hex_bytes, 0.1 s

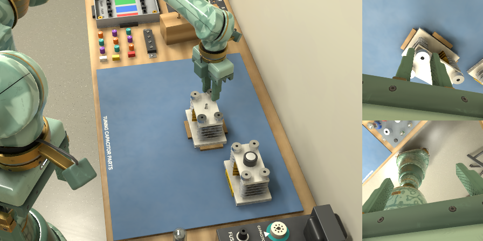R -178 556 362, 0 100 0, -30 0 -95, 110. L 76 901 942, 0 100 0, 55 0 -84, 29. Base. Camera 1864, 0 73 68, 100 0 0

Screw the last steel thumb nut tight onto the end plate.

8008008008008008000007FF7FD80B808804714FFF800800800
